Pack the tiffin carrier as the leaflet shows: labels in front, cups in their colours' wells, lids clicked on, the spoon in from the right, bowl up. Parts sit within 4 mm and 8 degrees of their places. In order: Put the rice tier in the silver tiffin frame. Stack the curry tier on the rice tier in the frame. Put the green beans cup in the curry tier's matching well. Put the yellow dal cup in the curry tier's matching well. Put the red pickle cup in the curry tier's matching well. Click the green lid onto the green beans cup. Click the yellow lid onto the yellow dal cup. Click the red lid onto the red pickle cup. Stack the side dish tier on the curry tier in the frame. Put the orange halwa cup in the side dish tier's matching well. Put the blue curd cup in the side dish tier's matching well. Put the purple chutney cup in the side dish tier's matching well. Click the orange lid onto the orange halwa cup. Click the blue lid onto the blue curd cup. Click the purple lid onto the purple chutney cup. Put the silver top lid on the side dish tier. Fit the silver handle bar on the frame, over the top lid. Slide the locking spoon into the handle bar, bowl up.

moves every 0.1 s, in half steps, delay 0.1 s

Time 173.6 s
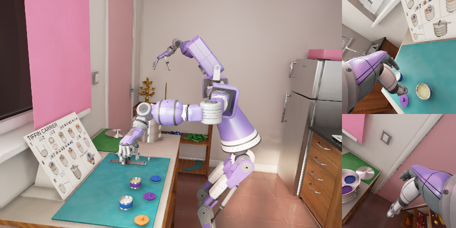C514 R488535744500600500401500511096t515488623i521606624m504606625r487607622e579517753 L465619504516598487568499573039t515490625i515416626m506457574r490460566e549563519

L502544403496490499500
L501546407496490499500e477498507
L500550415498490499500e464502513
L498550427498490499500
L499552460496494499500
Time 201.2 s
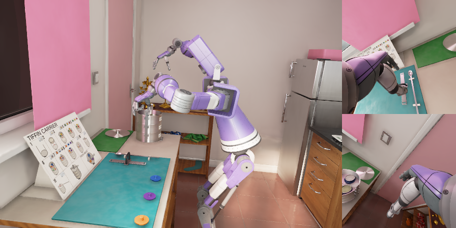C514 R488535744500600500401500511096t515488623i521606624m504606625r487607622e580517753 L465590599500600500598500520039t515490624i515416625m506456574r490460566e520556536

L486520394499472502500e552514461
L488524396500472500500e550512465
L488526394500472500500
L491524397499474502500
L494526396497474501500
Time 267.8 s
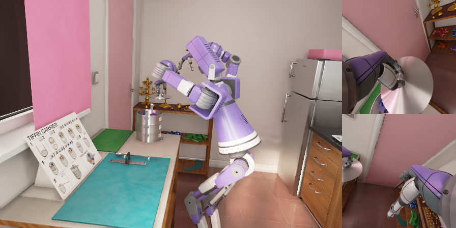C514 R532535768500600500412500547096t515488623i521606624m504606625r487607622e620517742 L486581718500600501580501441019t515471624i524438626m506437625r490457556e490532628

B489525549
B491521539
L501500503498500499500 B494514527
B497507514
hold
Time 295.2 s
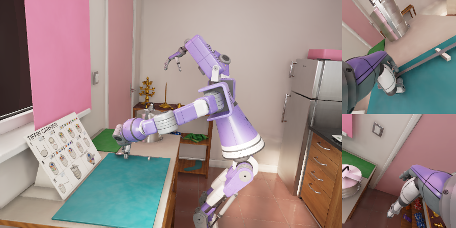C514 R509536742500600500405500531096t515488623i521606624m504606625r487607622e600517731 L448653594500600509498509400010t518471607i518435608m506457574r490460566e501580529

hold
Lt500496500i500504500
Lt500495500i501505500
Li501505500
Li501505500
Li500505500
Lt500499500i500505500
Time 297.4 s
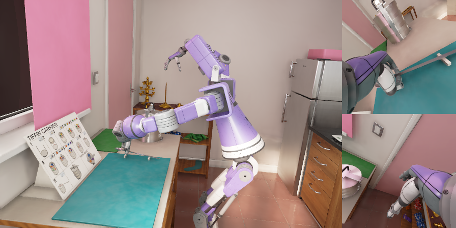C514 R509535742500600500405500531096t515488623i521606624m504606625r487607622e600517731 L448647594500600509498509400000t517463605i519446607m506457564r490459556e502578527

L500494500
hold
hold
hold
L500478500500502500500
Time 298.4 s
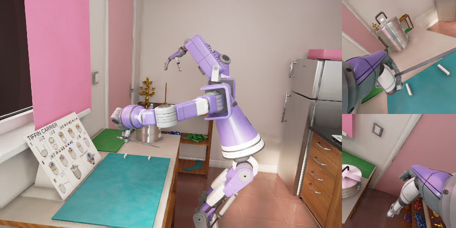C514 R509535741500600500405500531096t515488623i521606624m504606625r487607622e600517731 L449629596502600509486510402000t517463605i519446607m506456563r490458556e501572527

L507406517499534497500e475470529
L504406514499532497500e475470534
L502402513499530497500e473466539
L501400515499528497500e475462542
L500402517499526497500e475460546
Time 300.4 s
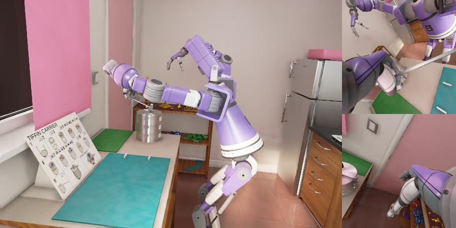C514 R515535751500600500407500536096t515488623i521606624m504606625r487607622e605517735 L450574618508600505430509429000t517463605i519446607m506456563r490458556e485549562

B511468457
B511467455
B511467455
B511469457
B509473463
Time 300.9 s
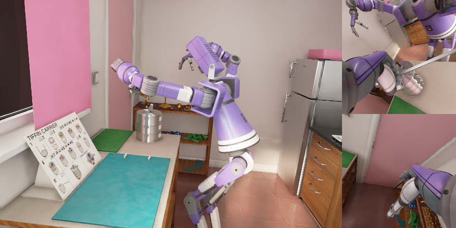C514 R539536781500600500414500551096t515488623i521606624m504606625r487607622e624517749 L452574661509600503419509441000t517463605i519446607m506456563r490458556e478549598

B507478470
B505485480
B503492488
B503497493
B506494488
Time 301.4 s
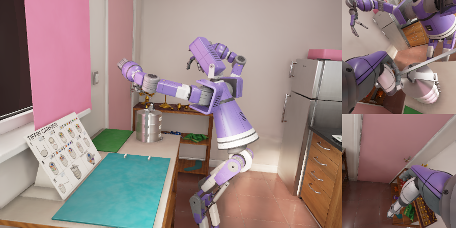C514 R553536794499600500419500558096t515488623i521606624m504606625r487607622e637517756 L457574682509600502415509449000t517463605i519446607m506456563r490458556e476549621

B512485475
B517477462
B521472453
B523468448
B524467446
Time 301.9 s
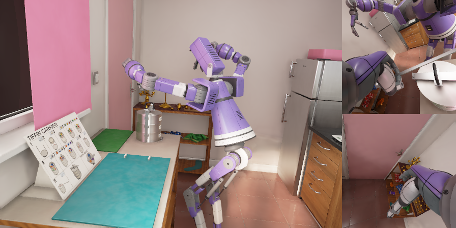C514 R571536812500600500427500568096t515488623i521606624m504606625r487607622e648517762 L462574713509600501409509460000t517463605i519446607m506456563r490458556e473549645

B524468447
Lt503485493i503515490m500499500r500499500 B521473454
B517478462
B511484473
B505492487
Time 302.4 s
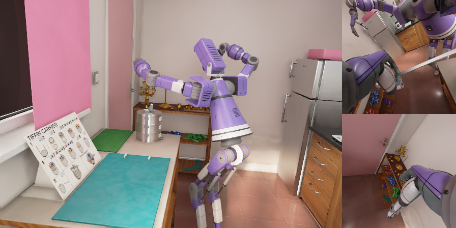C514 R600536832500600500440500580096t515488623i521606624m504606625r487607622e668517770 L475574754509600499403509476000t518464606i519446607m506455563r490457556e475549687

hold
hold
hold
hold
hold
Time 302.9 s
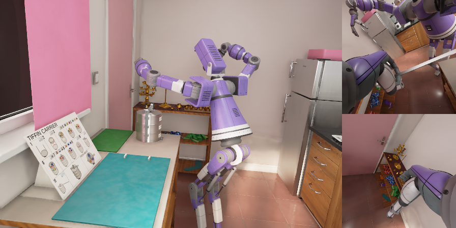C514 R602535832500600500441500580096t515488623i521606624m504606625r487607622e671517771 L476574755509600499403509477000t518464606i519446607m506455563r490457556e476549691

hold
hold
L513488507500502500500
L531480515500504500500
L550500526500508500500
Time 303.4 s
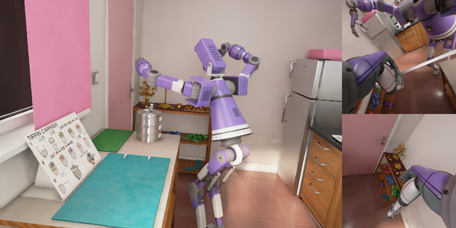C514 R602535832500600500441500580096t515488623i521606624m504606625r487607622e671517771 L478572757509600499403509478000t518464606i519446607m506455563r490457556e476548692

L557532531498510499500
L531568519498514499500
L499590504500518500500e497536508
L475592491500520500500e499534504
L467586486500520500500e501534509
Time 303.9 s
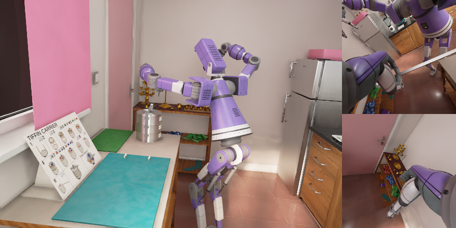C514 R602536833500600500441500580096t515488623i521606624m504606625r487607622e671517771 L485587761509600497401509491000t518464606i519446607m506455563r490457556e477554696

L472570488498514499500
L484548492500508500500
L493526495500504500500
hold
hold
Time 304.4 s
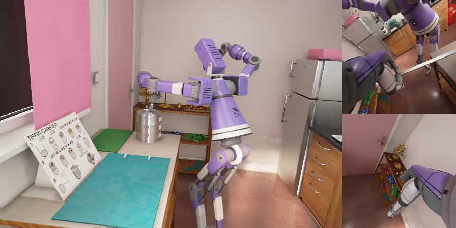C514 R602536832500600500441500580096t515488623i521606624m504606625r487607622e671517771 L480601758509599496400509501000t518464606i519446607m506455563r490457556e477561698

hold
hold
hold
hold
Le499490502
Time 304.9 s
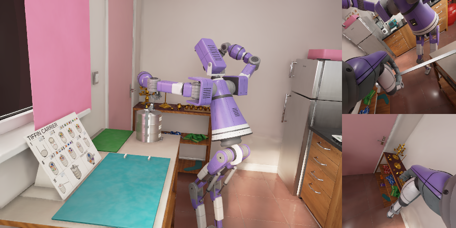C514 R602536832500600500441500580096t515488623i521606624m504606625r487607622e671517771 L480601758509599496400509501000t518464606i519446607m506455563r490457556e477561698

Le500478500
Le501472498
L500500500e502470501
Le503470503
Le505470504
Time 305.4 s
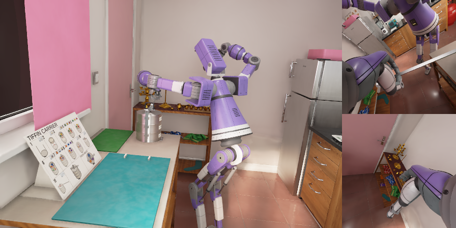C514 R602536832500600500441500580096t515488623i521606624m504606625r487607622e671517771 L480601758509599496400509501000t518464606i519446607m506455563r490457556e477555697

Le507468505
Le507472505
hold
Lt504485492
hold
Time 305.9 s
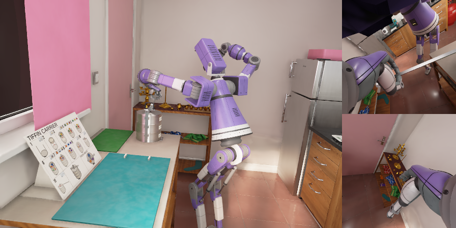C514 R602535832500600500441500580096t515488623i521606624m504606625r487607622e671517771 L480601758509599496400509501000t518464606i519446607m506455563r490457556e478549698

hold
L499502496497500501500
L499504491496498501500
L498506487496496501500
L498508482
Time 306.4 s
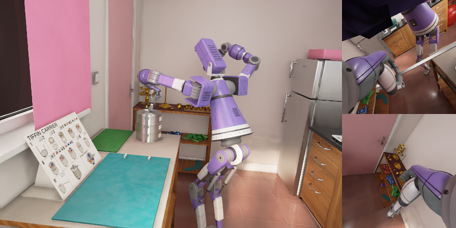C514 R602536833500600500441500580096t515488623i521606624m504606625r487607622e671517771 L480601757509599494400509499000t520464606i519446607m506455563r490457556e478549698

L498514487
L500516494
L500512500
hold
L500500500
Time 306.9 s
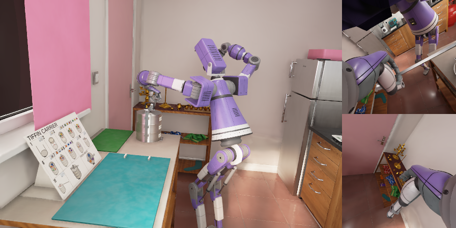C514 R602536833500600500441500580096t515488623i521606624m504606625r487607622e671517771 L479605755509599493400509499000t520464606i519446607m506455563r490457556e477550695

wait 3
L501500498
L500500494498500499500
L499500491
L499500491
L499500491
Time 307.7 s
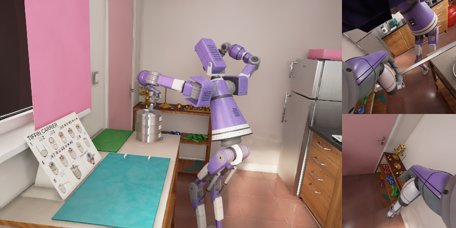C514 R602536832500600500441500580096t515488623i521606624m504606625r487607622e671517771 L479605754509599493400509499000t520464606i519446607m506455563r490457556e477550694

L500500489
L499500491
hold
hold
hold
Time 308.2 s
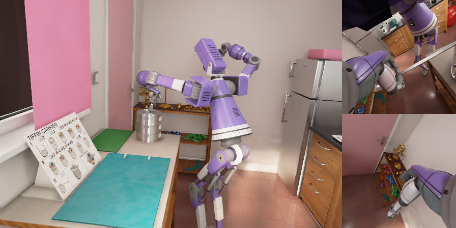C514 R602535832500600500441500580096t515488623i521606624m504606625r487607622e671517771 L479605752509599493400509499000t520464606i519446607m506455563r490457556e476550692

L501498509
L502496518
L503496522
L503498522
L502494518
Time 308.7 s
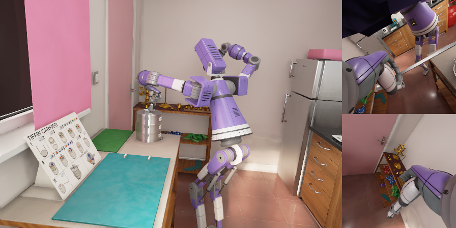C514 R602536833500600500441500580096t515488623i521606624m504606625r487607622e671517771 L479604755509599492400509498000t520464606i519446607m506455563r490457556e477550696

L503490516t501485492
L500484511
L500484506
L501488503
hold
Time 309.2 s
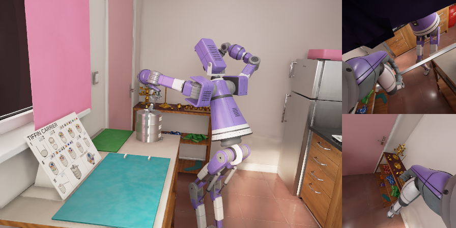C514 R602536832500600500441500580096t515488623i521606624m504606625r487607622e671517771 L480601759509599493400509499000t519464606i519446607m506455563r490457556e479550699

hold
L498500499
hold
hold
hold
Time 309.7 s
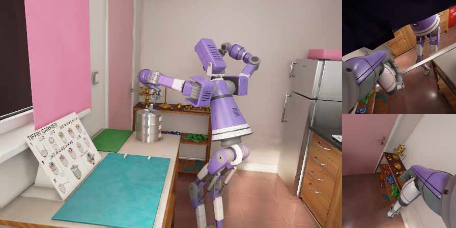C514 R602536832500600500441500580096t515488623i521606624m504606625r487607622e671517771 L480601758509599493400509499000t519464606i519446607m506455563r490457556e479550699

L501500498500504500500
L501502496502508501500
L499502496502508501500
L498504493500508500500
L500504489500506500500
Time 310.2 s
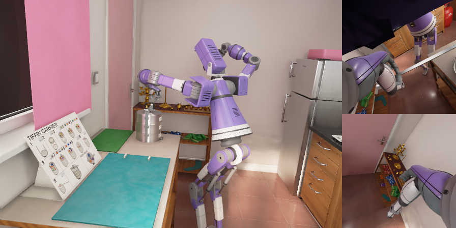C514 R602536832500600500441500580096t515488623i521606624m504606625r487607622e671517771 L480601758508599493400509504000t519464606i519446607m506455563r490457556e479550699

L499508485500504500500
L498512487
L500518494500502500500
L501512498
L500504500
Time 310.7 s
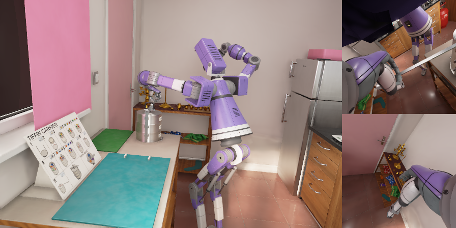C514 R602535832500600500441500580096t515488623i521606624m504606625r487607622e671517771 L480604755508599493401509507000t519464606i519446607m506455563r490457556e478551697

hold
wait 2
L499502496
L499502491
L499500491502498501500
L499498491
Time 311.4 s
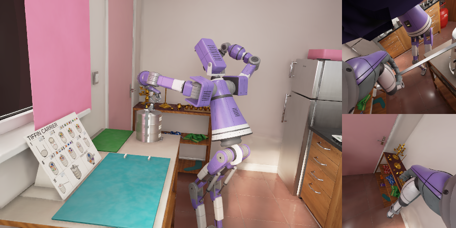C514 R602536833500600500441500580096t515488623i521606624m504606625r487607622e671517771 L479605754508599493401509507000t519464606i519446607m506455563r490457556e477551696

L500498489
L499500491
L499500496
hold
hold
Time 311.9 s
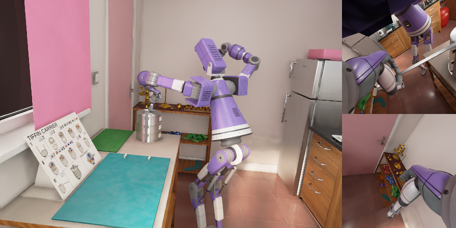C514 R602536832500600500441500580096t515488623i521606624m504606625r487607622e671517771 L479605752508599494401508506000t519464606i519446607m506455563r490457556e476551693

L498498480
L497498461
L496498452
L496498450e489490454
L496498450
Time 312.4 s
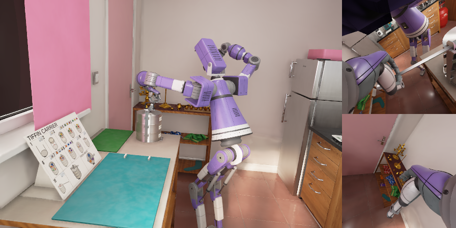C514 R602535832500600500441500580096t515488623i521606624m504606625r487607622e671517771 L478605744508600494401508506000t519464606i519446607m506455563r490457556e474551686

L494498449
L493498449
L495500447
L494500449
L494500449
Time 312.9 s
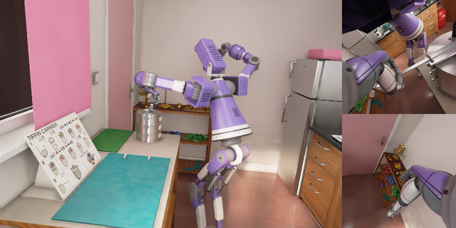C514 R602535832500600500441500580096t515488623i521606624m504606625r487607622e671517771 L477604730508600494401508506000t519464606i519446607m506455563r490457556e472550671

L494500449
L495500447e501502454
L496498452e503502456
L494500456e503506461
L495502465e502508469
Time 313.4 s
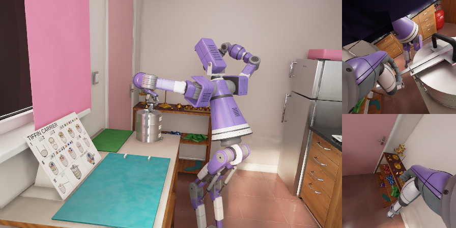C514 R602535832500600500441500580096t515488623i521606624m504606625r487607622e671517771 L476604716508600494401508506000t519464606i519446607m506455563r490457556e472551658

L498498476e503504480
L500498487e501502492
L499500496498500499500e501500498
Le499500502
hold
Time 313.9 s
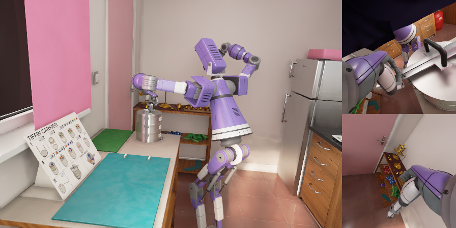C514 R602535832500600500441500580096t515488623i521606624m504606625r487607622e671517771 L475604711508599493401508506000t519464606i519446607m506455563r490457556e473552653

hold
Lt500491496i501509495
Lt500499500i500501500
Lt500501500i500499500
Lt500501499i500499499
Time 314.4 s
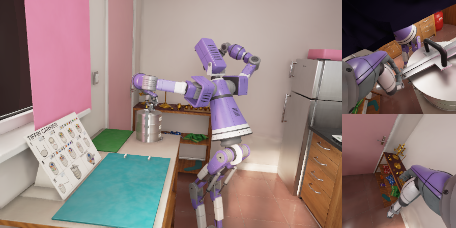C514 R602536832500600500441500580096t515488623i521606624m504606625r487607622e671517771 L475604711508599493401509506000t518465607i519445608m506455563r490457556e473553653

Lt500502500i500499499
Lt500502499i500498499
Lt500507501i499491499m500501504r500501503
Li499491500m500501506r500502506
Lt499502500i499494501m500500506r500503507
